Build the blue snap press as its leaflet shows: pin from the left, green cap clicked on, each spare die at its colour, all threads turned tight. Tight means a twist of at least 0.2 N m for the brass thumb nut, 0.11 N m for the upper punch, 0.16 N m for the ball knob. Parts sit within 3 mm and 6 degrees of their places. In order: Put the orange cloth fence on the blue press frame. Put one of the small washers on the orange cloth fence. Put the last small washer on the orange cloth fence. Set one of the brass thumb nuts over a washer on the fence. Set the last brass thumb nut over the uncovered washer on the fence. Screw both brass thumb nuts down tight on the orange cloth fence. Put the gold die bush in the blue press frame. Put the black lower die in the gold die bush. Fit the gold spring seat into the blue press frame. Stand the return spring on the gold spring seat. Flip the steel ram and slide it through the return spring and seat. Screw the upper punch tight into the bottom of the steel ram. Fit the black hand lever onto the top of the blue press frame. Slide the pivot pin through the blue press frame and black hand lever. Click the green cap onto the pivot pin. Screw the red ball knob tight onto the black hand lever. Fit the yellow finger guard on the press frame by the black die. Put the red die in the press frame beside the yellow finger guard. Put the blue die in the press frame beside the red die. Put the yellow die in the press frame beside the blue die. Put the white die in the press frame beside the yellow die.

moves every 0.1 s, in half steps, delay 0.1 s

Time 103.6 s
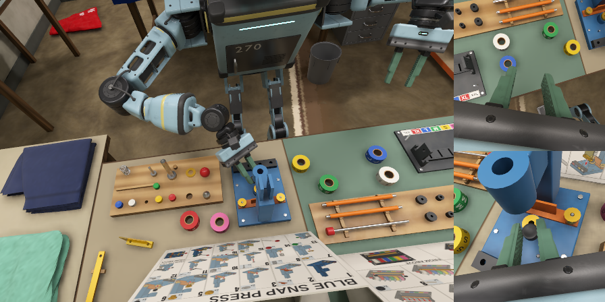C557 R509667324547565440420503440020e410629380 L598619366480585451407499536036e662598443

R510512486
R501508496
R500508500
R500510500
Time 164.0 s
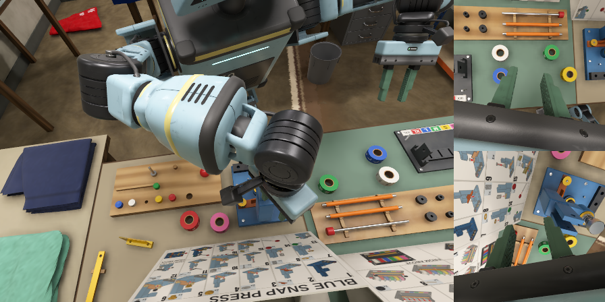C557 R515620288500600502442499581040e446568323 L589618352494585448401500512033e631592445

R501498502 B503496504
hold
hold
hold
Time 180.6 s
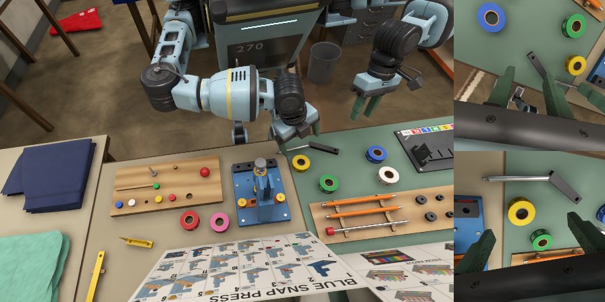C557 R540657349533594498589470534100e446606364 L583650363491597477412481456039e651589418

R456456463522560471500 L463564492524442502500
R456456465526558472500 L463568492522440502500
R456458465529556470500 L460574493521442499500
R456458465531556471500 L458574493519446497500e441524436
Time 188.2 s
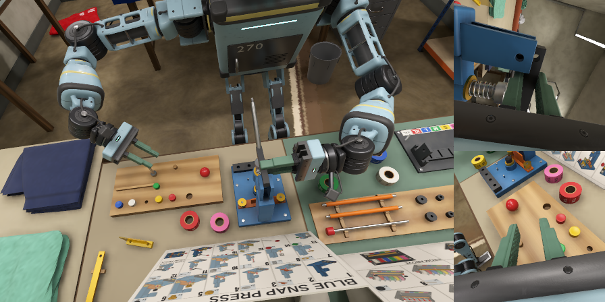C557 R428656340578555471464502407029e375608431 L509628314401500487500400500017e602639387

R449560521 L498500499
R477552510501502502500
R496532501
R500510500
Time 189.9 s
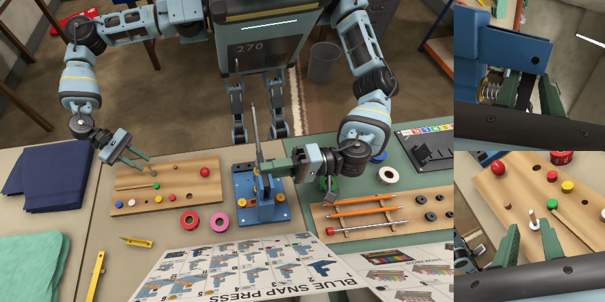C557 R419668343576557469461502408029e375608432 L509632314401500487500400500027e601641388

hold
hold
R511510491
R522518479
R529520479
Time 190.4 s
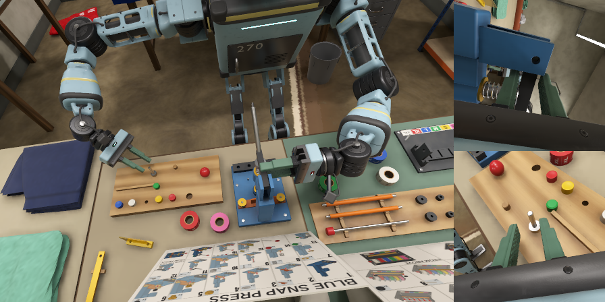C557 R422670341576557469461502408029e375610430 L509632314401500487500400500027e601641388

R525516486
R516508494498500499500
hold
R500500500
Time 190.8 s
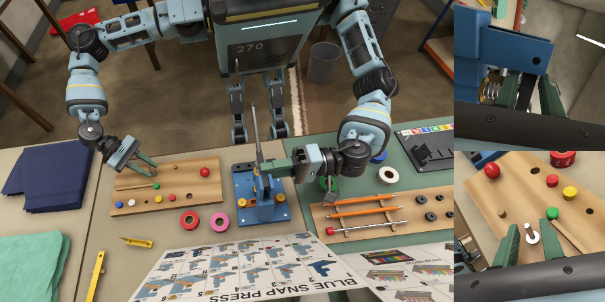C557 R425672339576557469461501408029e376612428 L509632314401500487500400500027e601641388

hold
R500502500500500500471
hold
R500500500
hold
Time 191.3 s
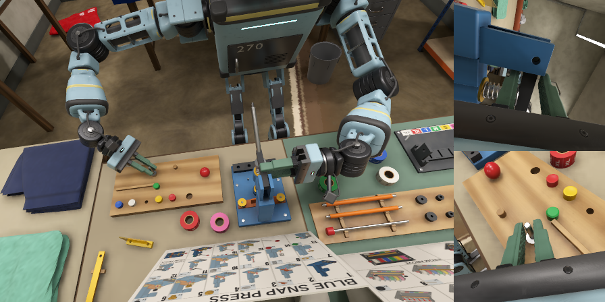C557 R425673339576557469461501408007e376612428 L509632314401500487500400500027e601641388

hold
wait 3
R504474501505502497500 L524500504
R512448503510506494500 L546496513497500497524
R532438513527514485500 L548482538480500488500
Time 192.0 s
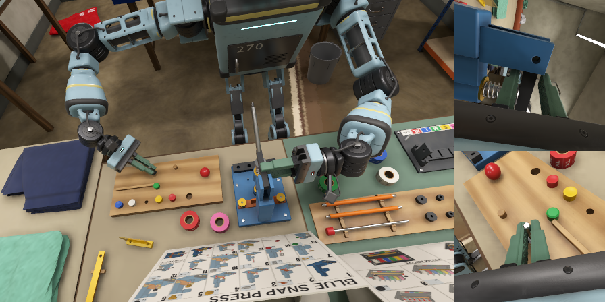C557 R426669339576557469460504409006e376610429 L512632315401501487499400500028e605641389

R554444523544524475500 L532468565463504477500
R559454526553528471500 L511462573453506468500
R555460525555526472500 L497462572449508466500
R554464523557524472500 L492466568447514465500
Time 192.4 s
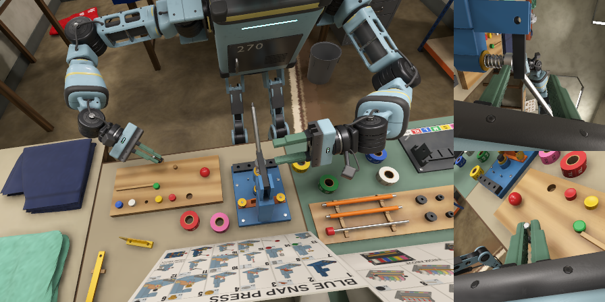C557 R436658344581553474449540424006e375608431 L517625328402515487482406528051e620634392

R552466520557524474500 L493468562449516467500
R551466520558524476500 L491468562449518467500
R548468521560524477500 L491468562449522467500
R546468521560524477500 L490470559451526466500
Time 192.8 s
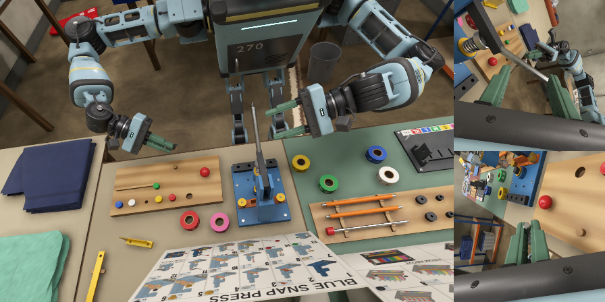C557 R448650349586547481449576459006e375608431 L516618342407535489467431564051e625622391

R545470518562522477500 L486472560453526467500
R545470518562520479500 L481474563453530468500e489434487
R544470520561518481500 L474474564455532469500
R544468520563518482500 L462478564457534468500
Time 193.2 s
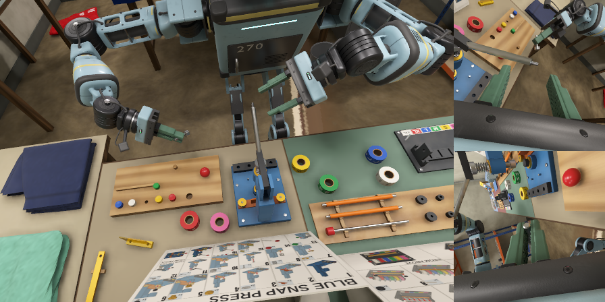C557 R457644353590541487459591507006e375609429 L512612356416553492471468590051e623608389

R544468520563518482500 L450484563460534471500
R544470520564516484500 L450496547471528478500
R545468518564514486500 L459502530481520485500
R547468519564514486500e503502482 L475502514490510491500
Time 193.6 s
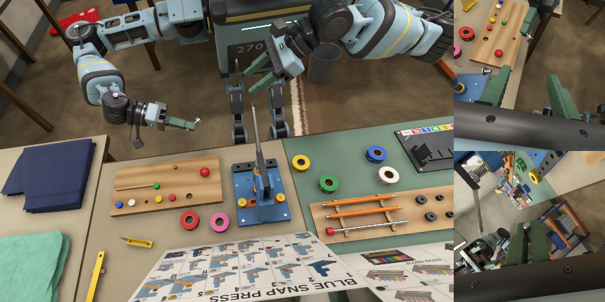C557 R467637358594534494474581553006e376610426 L502609367426567494489497599051e612598384

R548468521566514487500e503500480
R550466522567512489500e506502479 L500500500
R552466522567510489500
R555460525567508491500
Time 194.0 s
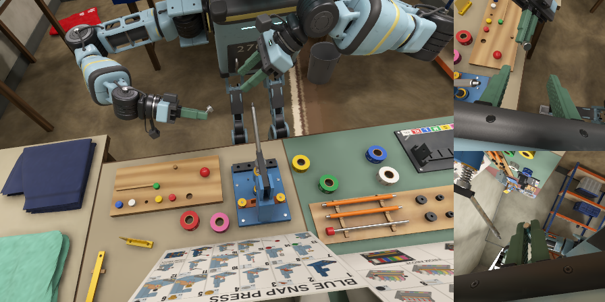C557 R478629362596528501486546587006e377611422 L500609368427569494491500600051e611597384

R557460526564508493500
R554462523553506494500
R545470518541504495500
R524482511524502496500
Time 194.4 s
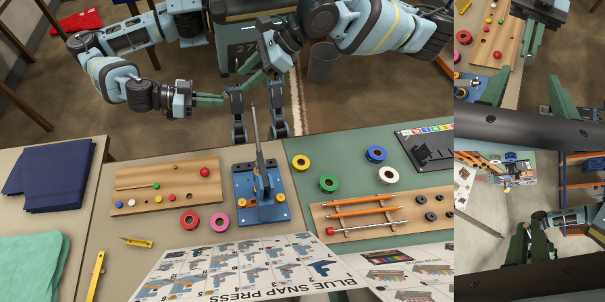C557 R490621368597521507492505600006e380612416 L500609368427568494491500600051e611597384

R507494504
hold
hold
L485512500502502499500
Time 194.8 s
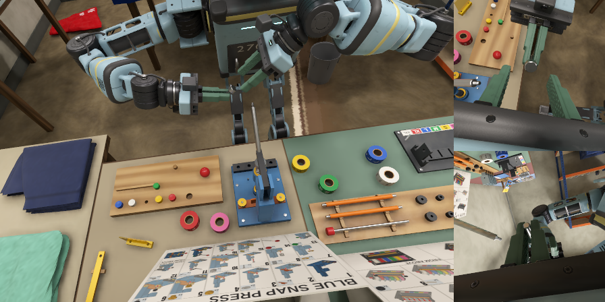C557 R492620369598520508492499600006e380612415 L500609368427568494491500600051e611597384

L473524501503502497500
L467530499
L471526498
L484516500
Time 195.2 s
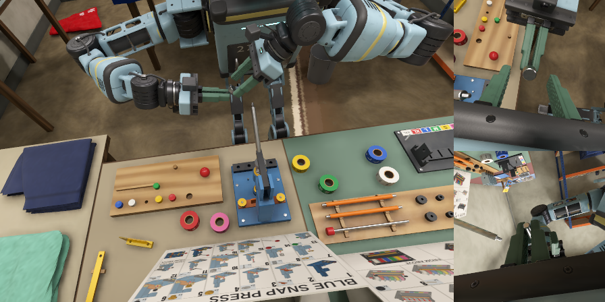C557 R491620368598520508492499600006e380612415 L494615368428570495492499600051e606599382

hold
hold
L501500498500500500460
L501500498500500500460
L500500500500500500462
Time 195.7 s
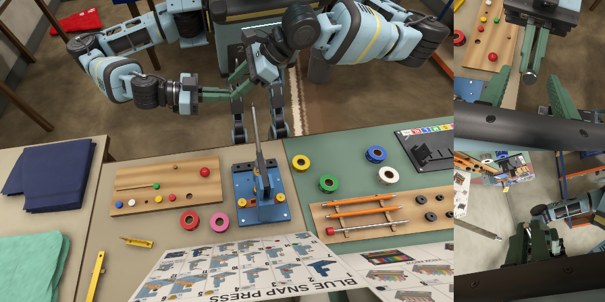C557 R492620368598520508492499600006e380612415 L493616368428570495492499600040e605599382

hold
hold
hold
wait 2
R500500500502500501518
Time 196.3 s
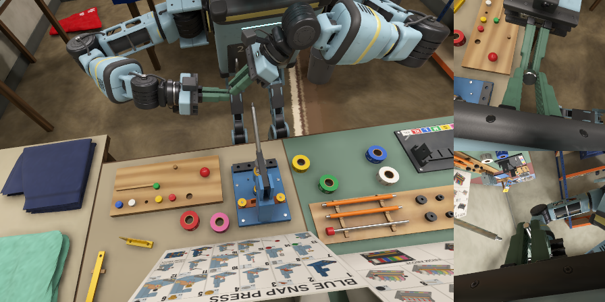C557 R492620368598520508492499600006e380612415 L493616368428570495492499600018e605599382

hold
hold
hold
R486498498 L512492501
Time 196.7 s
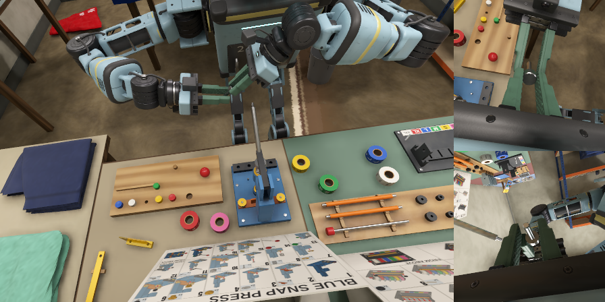C557 R492620368598520508492498600024e380612415 L493616368428570495492499600018e605599382

R458494495498500501500 L533478501499500502500
R437500487484496506510 L556482492499500510500
R430518477460490516500 L579504476499500518500
R437534466446484525500 L585524453497500526500
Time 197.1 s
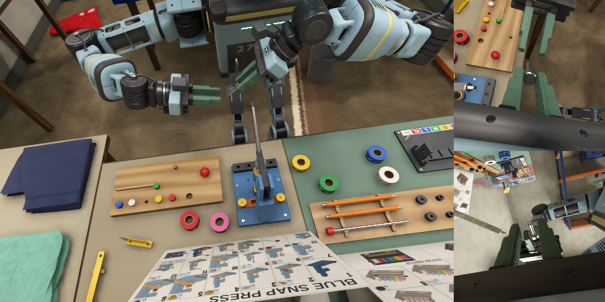C557 R481620366597524508490507599034e378610421 L502613367425566494492499600018e617604386

R446542463439480527500 L578530432497498532500
R454544465439476527500 L566530418497498534500
R455542467441472527500 L554530409496498536500
R459540468443468528500 L545530404496498538500
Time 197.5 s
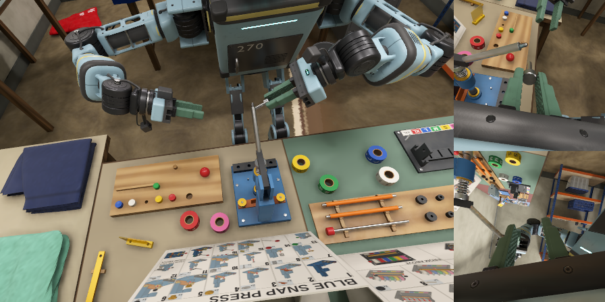C557 R470629359589545507470546584034e378611419 L518619352412546492491500600018e628624394

R461540469445466528500e508500477 L541530401496498538500
R458538470447464527500e507496481 L540528399496498538500
R460534473449462528500 L538528398494498536500
R460534473453460529500 L537528402495498532500
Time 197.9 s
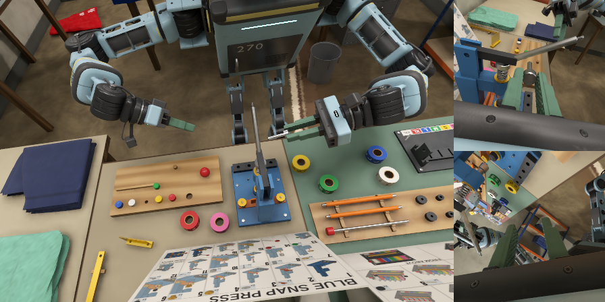C557 R461637352576565506441565548034e380611415 L528626330402520490490499599018e621640395

R462532473457458528500 L535526408497498526500
R464532474460456526500 L523522421496498522500
R462534473462452527500 L494514447496500514500
R460534473463450529500 L475506470498500506500
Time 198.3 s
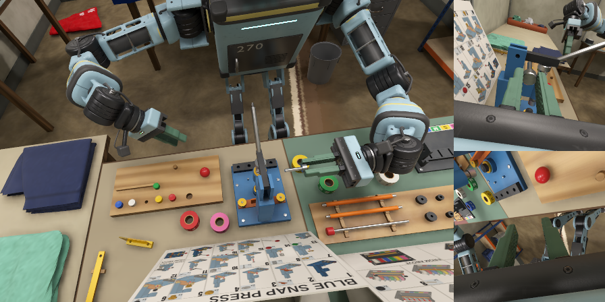C557 R453645346560580504420560504034e382612410 L534632311401501489489500599018e608642390

R458532472465448530500 L480500488
R458532470469446529500
R458534470471442530500
R455536469475442531500e512498478
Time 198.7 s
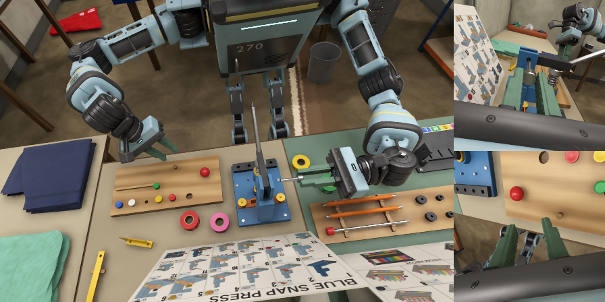C557 R444652340540592503417537457034e385613405 L531632309401499489489500599018e605641389

R453538468479440532500
R449538466481440530500
R448544463485438531500
R451548466490446528500
